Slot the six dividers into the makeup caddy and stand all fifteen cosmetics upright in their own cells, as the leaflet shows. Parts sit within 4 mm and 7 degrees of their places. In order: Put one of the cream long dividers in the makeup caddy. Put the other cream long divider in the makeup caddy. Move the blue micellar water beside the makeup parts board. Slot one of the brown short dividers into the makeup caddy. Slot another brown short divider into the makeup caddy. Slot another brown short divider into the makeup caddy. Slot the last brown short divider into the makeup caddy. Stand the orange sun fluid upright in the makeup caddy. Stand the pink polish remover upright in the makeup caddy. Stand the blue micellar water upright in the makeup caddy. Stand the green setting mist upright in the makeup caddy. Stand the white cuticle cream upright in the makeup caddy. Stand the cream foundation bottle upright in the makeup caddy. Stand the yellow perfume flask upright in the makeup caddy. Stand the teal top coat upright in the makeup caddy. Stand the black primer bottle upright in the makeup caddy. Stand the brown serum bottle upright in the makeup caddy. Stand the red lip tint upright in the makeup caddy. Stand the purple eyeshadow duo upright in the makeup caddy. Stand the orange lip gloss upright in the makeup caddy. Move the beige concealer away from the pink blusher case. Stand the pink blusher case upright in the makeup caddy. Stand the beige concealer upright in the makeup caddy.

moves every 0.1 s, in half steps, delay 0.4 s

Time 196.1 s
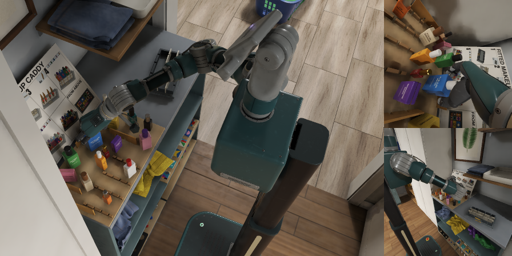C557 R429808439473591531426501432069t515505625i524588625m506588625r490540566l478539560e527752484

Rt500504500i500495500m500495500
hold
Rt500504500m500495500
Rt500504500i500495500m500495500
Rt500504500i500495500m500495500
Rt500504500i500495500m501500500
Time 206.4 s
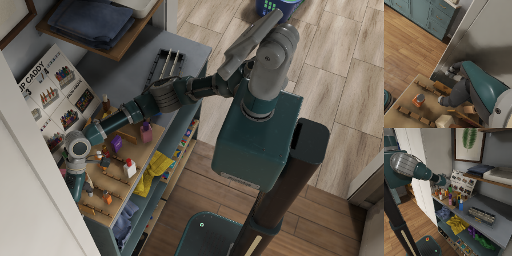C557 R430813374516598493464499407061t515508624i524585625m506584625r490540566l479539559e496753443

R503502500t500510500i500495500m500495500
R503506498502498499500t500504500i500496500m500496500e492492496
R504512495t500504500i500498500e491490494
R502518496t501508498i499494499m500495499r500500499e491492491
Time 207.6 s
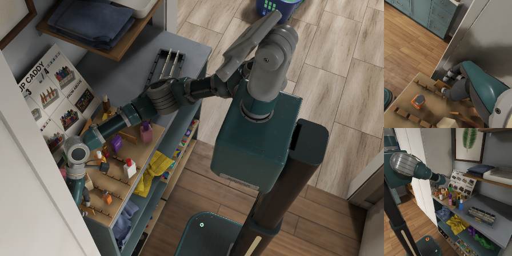C557 R430818373517598495465501406016t515531625i524562625m507562625r490540566l479539559e494752441

R503500500
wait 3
Rt500506500i500495500m500495500
hold
Rt500506500i500494500m500495500
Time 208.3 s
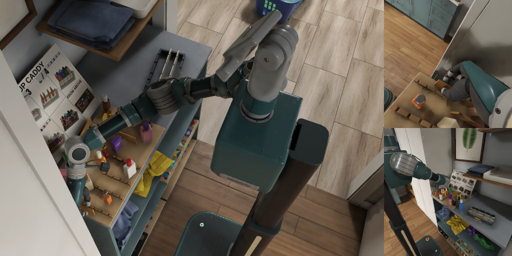C557 R430818373517598495465501406016t515531625i524562625m507562625r490540566l479539559e495752441

Rt500506500i500494500m500495500
Rt500505500i500494500m500495500
Rt500505500i500494500m500495500
R502498499t500505498i499498499m500499499r500500499
R502498499t501509497i499497498m499498498r500500497l500501498
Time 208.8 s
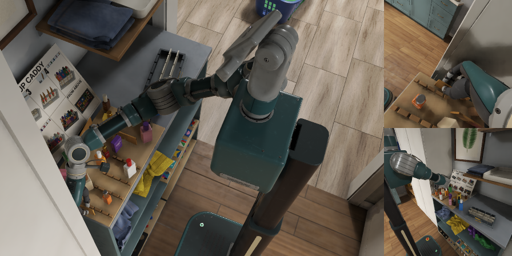C557 R430818373517598495465501406005t515537625i524557626m507557625r490540566l479539559e495752441

R502494499i499497498e492490503
R502486499t501508497i500500498r500500497l501500497
R502480499i500501499r500500497l501500498
R502480499
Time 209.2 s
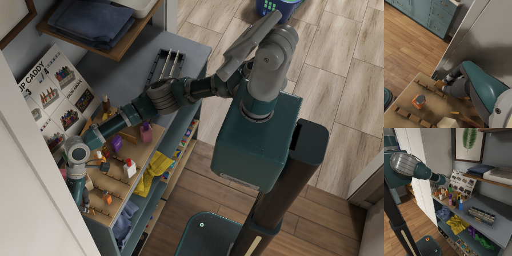C557 R430818373517598495465501406001t515538625i524553626m507555626r490540566l479539559e495752441

R502482499i499497498r500500497l500500498
hold
R503498500502500499500
Ri499496499r500501499l500501499
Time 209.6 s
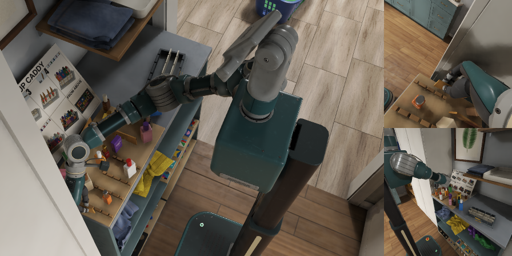C557 R430815373517598495465501406000t515540624i524555626m506555625r490540562l479539556e494750443

hold
R502490496
R502474496
R503454500500502500500
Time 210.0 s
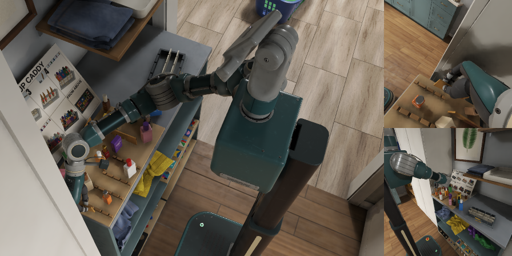C557 R430814373517598495465502406000t515540624i524555625m506555625r490540560l479540554e493750444

R506436508500504500500
R518420524498514501500
R535414544498528501500e526470597
R551420567501542502500e545470616
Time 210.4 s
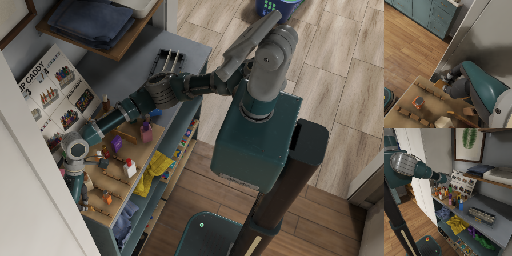C557 R430809373518598495464502407000t515540624i524554626m506555625r490541559l479540554e493748445

R563436580501550502500e566478618
R568456587498556501500e584488609
R569470588498556501500
R569480588500556500500
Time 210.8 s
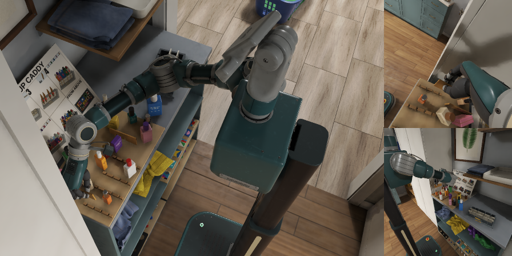C557 R434794380515599493452501412000t515540624i524554626m506555625r490541559l479540554e495744457

R570484590500558500500
R570490593500558500500
R570494597501558502500
R571498602501558502500
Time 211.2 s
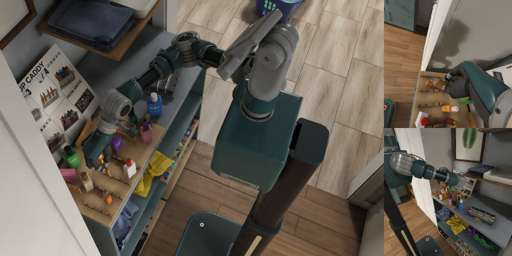C557 R449785401508599487418499442000t515540624i524554626m506555625r490541559l479540554e517741485

R571500604502556499500
R570504607502556499500
R567506609503554500500e614448531
R565508611503552500500
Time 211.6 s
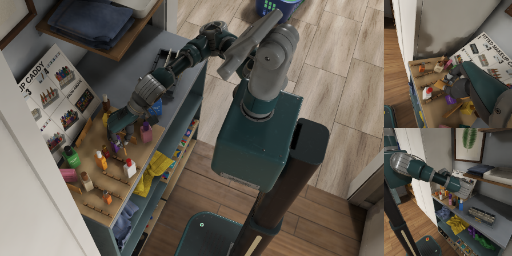C557 R462783419501599485403498476000t515540624i524554626m506555625r490541559l479540554e535740494

R564508612503548500500
R564512612500546500500t501506498m500496498r499501499
R561512614502546499500
R556514615503546500500
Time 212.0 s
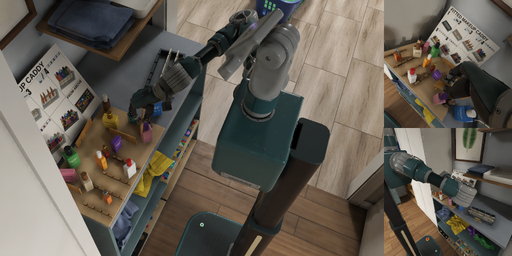C557 R476784443495599487401497515000t515540624i524554626m506555625r490541559l479540554e560734502

R552516616503546500500
R549518618503544500500
R544518619503544500500
R538520621503546500500
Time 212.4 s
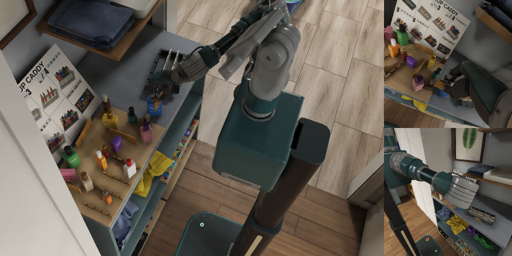C557 R490786470490599490414496551000t515539624i524554626m506555625r490541559l478541554e583715504

R531522621502550499500
R521524621502552499500
R510526619503556500500
R498528613503558500500
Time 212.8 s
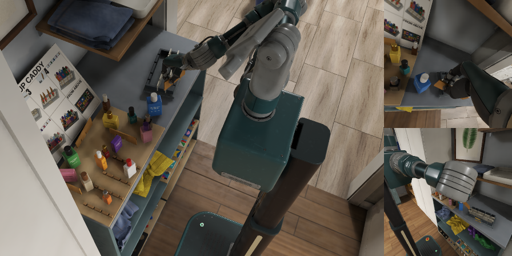C557 R498790492487599495432495573000t515539624i524554626m506555625r490542559l478541554e589706503

R486528607504558499500
R476528596503556498500
R468528585503554498500e435570505
R464524570502550499500
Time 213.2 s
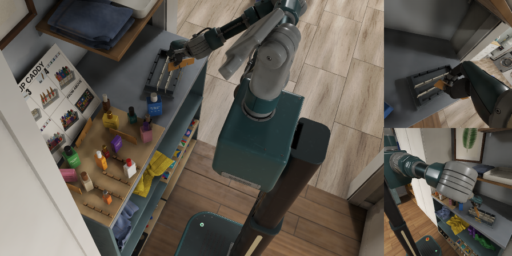C557 R501795519486599501464494593000t515539624i524554626m506555625r490542559l478541554e589706503

R463520559503542500500
R471518541502534499500
R478514528503526498500
R485508516503516500500
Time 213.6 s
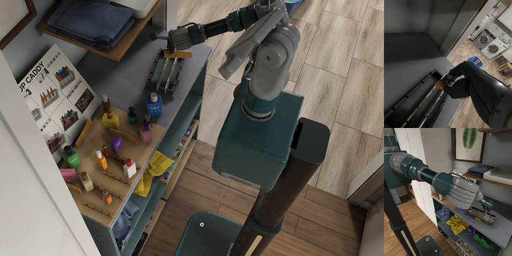C557 R496802539488599507503493600000t515539624i524554626m506555625r490542559l478541554e579719505

hold
hold
hold
hold
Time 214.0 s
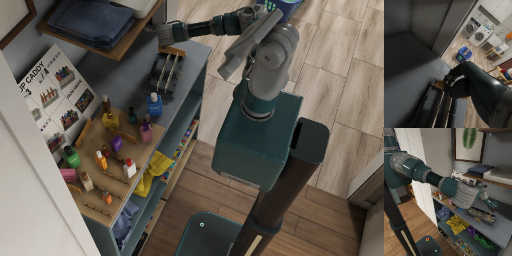C557 R491805548491599511526492596000t515539624i524554626m506555625r490542559l478541554e567729504

hold
hold
R499498496
hold
hold
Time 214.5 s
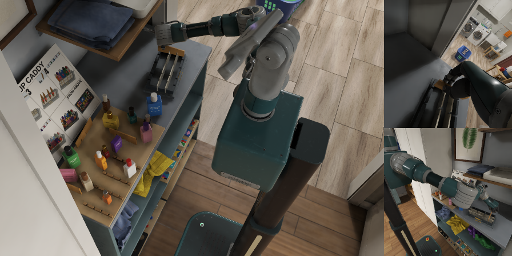C557 R490806548490599511527492596000t515539624i524554626m506555625r490542559l478541554e565731503

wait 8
R502498499499502498500
R503502500
R502506499497502500500
R503508498
R500510497
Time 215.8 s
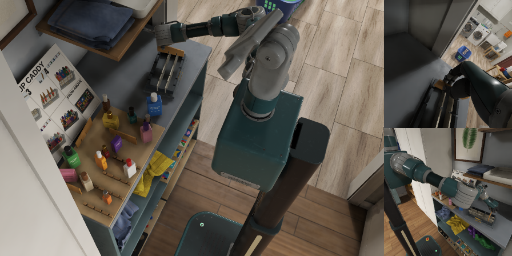C557 R490806548491599511527492596000t515539624i524554626m506555625r490542559l478541554e565731503

R500510497
R500512497
R503510498
R502512496
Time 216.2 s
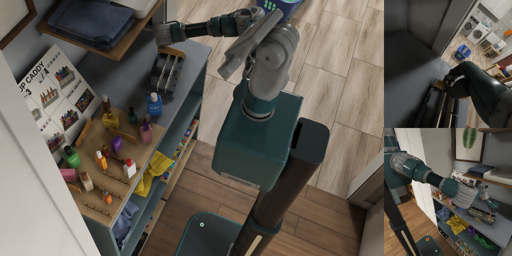C557 R490807549491599510528493596000t515539624i524554626m506555625r490542559l478541554e564731503

R502510496
R500510497
R502512499
R500518497
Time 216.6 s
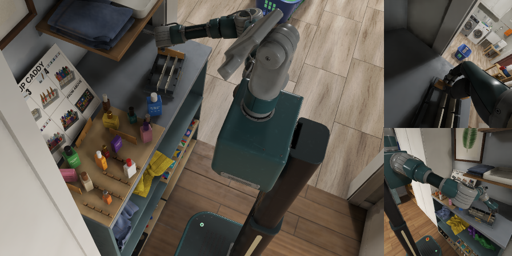C557 R490810549491599510528493596000t515539624i524554626m506555625r490542559l478541554e563733503

R502520496
R502516496
R500510497
hold
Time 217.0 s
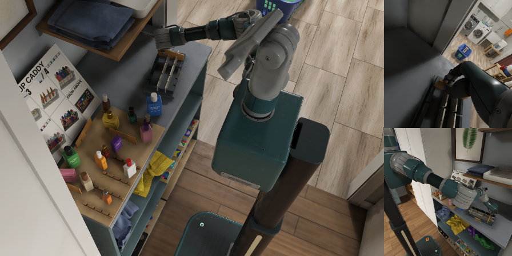C557 R490812549491599510528493596000t515539624i524554626m506555625r490542559l478541554e563734502

hold
hold
Rt501503499i500498499m500498499
R503496498t500501500i500499500m500499500
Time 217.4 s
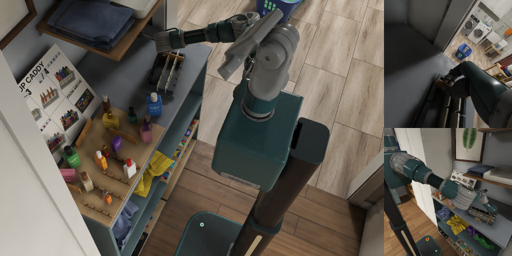C557 R490816549491599510528493596000t515539624i524554626m506555625r490542559l478541554e562736501

Rt500499500i500501500m500501500
R502492496t500499500i500502500m500502500
R501478492502498499500t500498500i500503500m500503500
R500462483502496499500t500497500i500503500m500503500
R499452461501488494500t500494500i500506500m500505500r500500502l500500502
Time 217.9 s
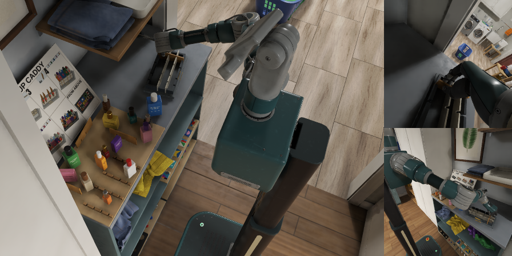C557 R490816549491599510528493596002t515538625i524555626m506555625r490542559l478541554e562736502

R499448437499478491500r500499505l500499504
R495450418498470487500m500503500
R492454407499468486500r500499504l501499503e510474507
R487460403501466484500r500500502
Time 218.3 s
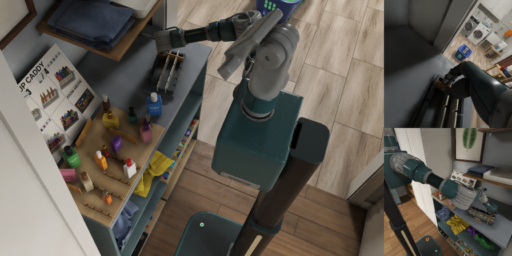C557 R490812547492599510527492596006t515536625i524557626m506558625r490542559l478541554e563734502

R484464403501466484500r500500502l501500501
R478468402501466484500l500500501
R470470401503468483500
R461474402504468485500
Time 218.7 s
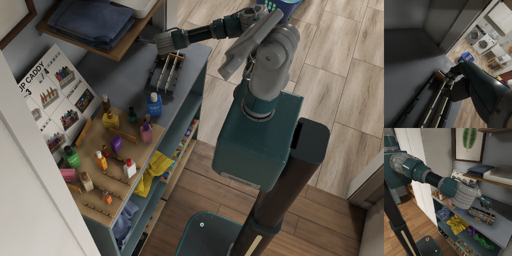C557 R489802532498600509507491599016t515532624i524562626m506562625r490540564l478539558e567729504

R452478404505466486500
R442482406505466486500e433526487
R431484409507466485500e420526482
R422488413508468487500e411526476
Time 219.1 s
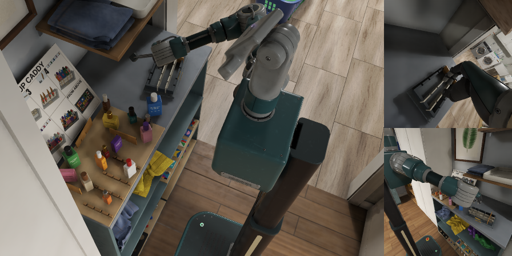C557 R484795510508599512480490597016t515531624i524562626m506562625r490540566l478539559e561731503

R418494418509468489500
R413498425509468489500
R410502427510468490500
R408508431510468490500
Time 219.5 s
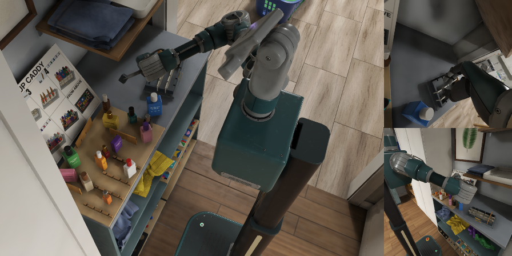C557 R473791493514597518458489590016t515531624i524562626m506562625r490540566l478539559e550735501

R407514434511466492500e417504454
R411522439511466492500
R413530442511466495500
R421540446511466495500
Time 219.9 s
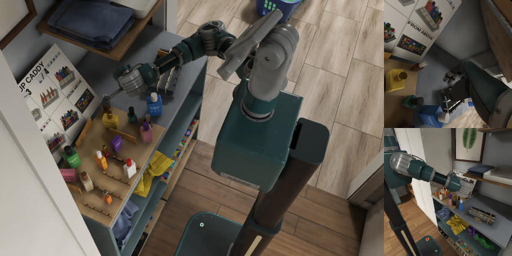C557 R453791476517594529436488576016t515531624i524562626m506562625r490540566l478539559e526741490

R429546450514466495500
R444554457512470496500
R457558465510474497500e472512461
R474552477507482500500
